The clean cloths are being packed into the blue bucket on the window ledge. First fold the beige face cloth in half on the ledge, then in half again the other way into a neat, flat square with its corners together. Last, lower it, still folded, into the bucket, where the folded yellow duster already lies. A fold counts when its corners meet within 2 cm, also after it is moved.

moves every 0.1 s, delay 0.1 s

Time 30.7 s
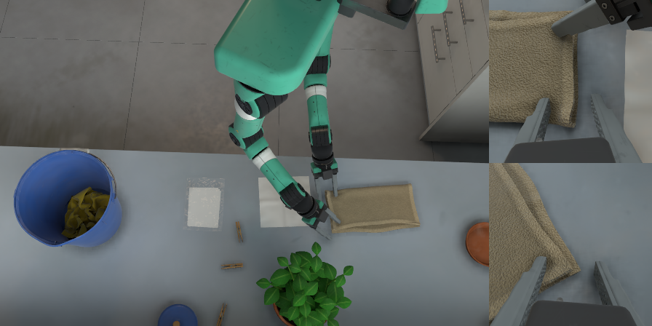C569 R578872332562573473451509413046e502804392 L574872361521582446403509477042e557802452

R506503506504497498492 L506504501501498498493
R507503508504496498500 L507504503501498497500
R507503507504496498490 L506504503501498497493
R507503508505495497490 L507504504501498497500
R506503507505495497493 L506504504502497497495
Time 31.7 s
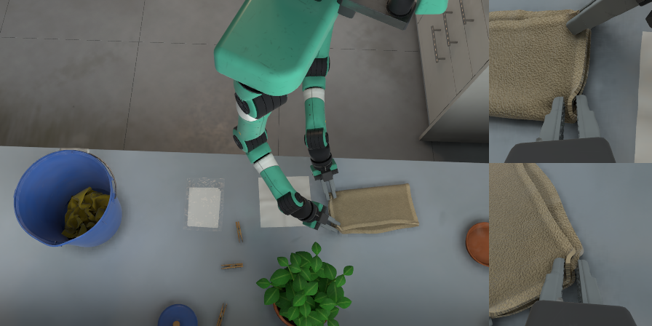C569 R580871335570571488462522410007e506804389 L577871361531580448406518471007e556802450

hold
R501501504 L503503504
R501500503 L502502504
R500500503499501502490 L502502504501500501490
R500499502498502504500 L501501503500501503500
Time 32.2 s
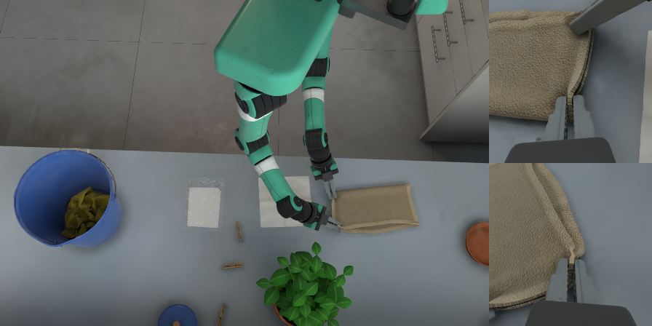C569 R581871336572569492465526410004e507804388 L578871361533580449407520470004e556802450

R499498502496506508500 L500499503499503506500
R499497501494508512500 L499497503499504509500
R498495502492511515500 L498495502498506511500
R497493500490512515500 L497494501498507512500
R494490499490512514500 L494492500497508511500
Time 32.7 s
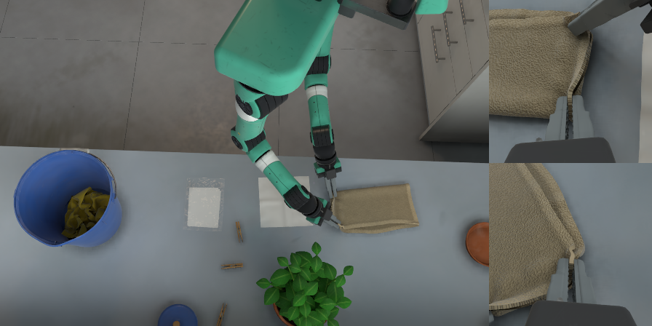C569 R581870337561577483456515412004e504804390 L578870362524582447404511474004e557802452

R491489498491512511500 L490491499498508510500
R488490497493510507500 L487491499498507507500
R487493497495508504500 L486493499499506504500
R489496498 L489495499
hold
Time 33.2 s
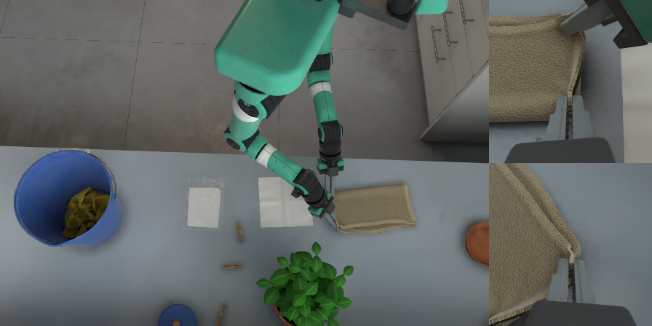C569 R577867336549581468444501417004e499803390 L575867362511582444402501482004e558803455

R497499499 L497499500500501501500
hold
hold
hold
R503495500499500499500 L503495500498500500500
R507488500498500497500 L507488500496500500500
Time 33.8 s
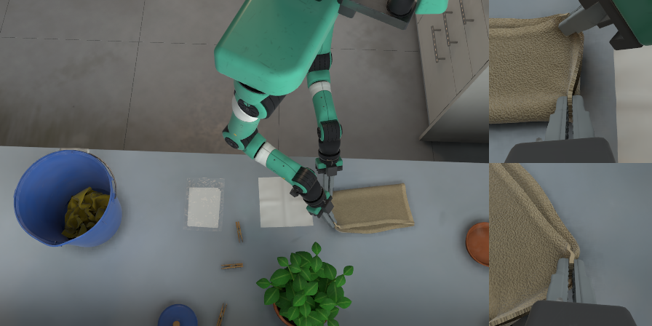C569 R576867336548581467443500418004e498803391 L573867362510582444401500484004e558803455

R515476501496499495500 L515476501492499499500
R523466502494499492500 L523466503489498498500
R532460503493499490500 L532459503486497497500
R539458504492499490500 L539457504486496497500
R545460504493499490500 L545458504486496497500
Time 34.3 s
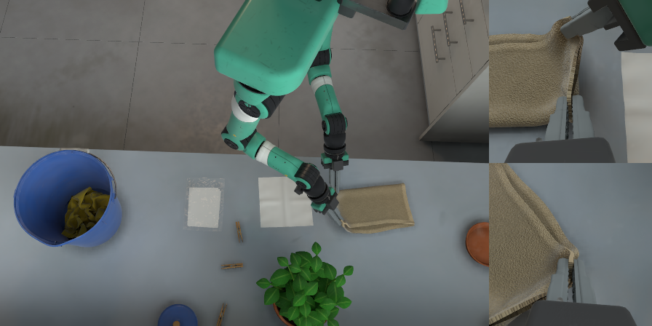C569 R582858337554576464444500417004e497803390 L579858362512576436402500482004e558804460

R549463504493499490500 L548460505487496498500
R553467504494500490500 L550464505488496498500
R555471504494500491500 L551468505490496498500
R556479505495500493500 L551477505492496498500
R556488504 L552487505495496498500
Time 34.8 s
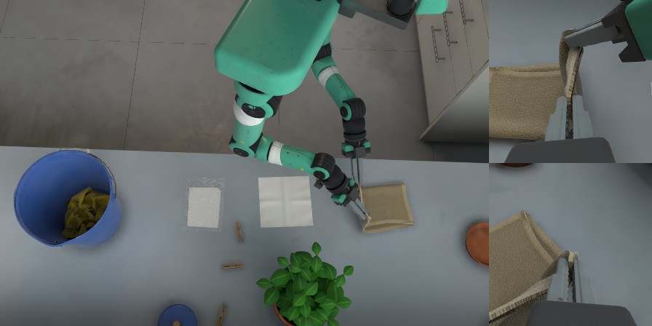C569 R600845338563566458444500417004e504804384 L596844364517564425403500477004e559804464

R555503505499501499500 L551503506499496499500
R553517504502502503500 L550518506504496501500
R550529504505502507500 L548530505509496502500
R547536504507502510500 L546538505512496504500
R542538503509502512500 L543541505515497504500
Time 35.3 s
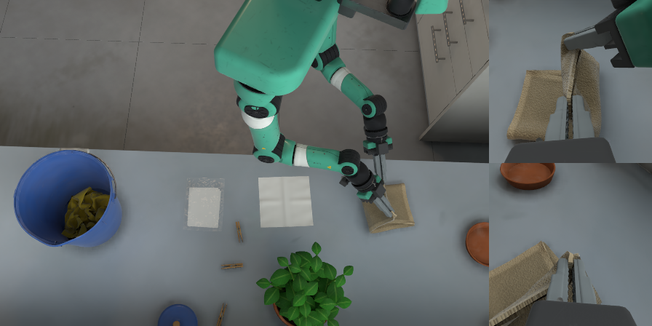C569 R620846340563564457443500418004e522804380 L615845366521563426404500473004e565803459

R538538503509502513500 L539541505516497505500
R534536503509501513500 L535538505516497505500
R530533503508501512500 L530535504515497505500
R525528503507501509500 L526529504512497504500
R520523502505501507500 L521524503
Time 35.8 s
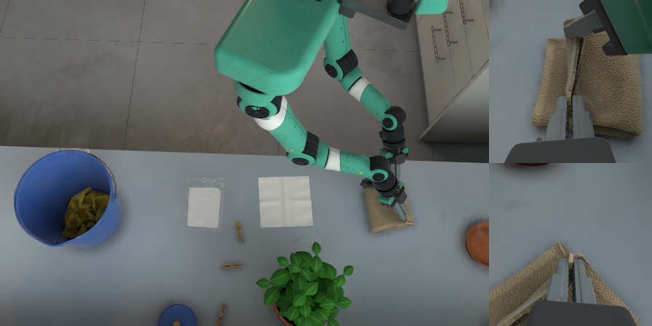C569 R635860341551577463442500419004e546796375 L630859367519577439405500470004e577798448

R515517502 L516517503505498501500
R510511501 L511512502
hold
R502503500
hold
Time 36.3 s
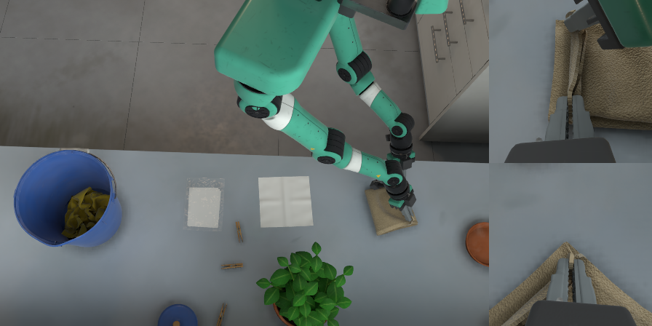C569 R641866342546582466441500419004e560786373 L636866368519582446405500468004e585792442

hold
hold
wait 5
R501500500
R502500500500500500526 L500500501500500500526
R503499500
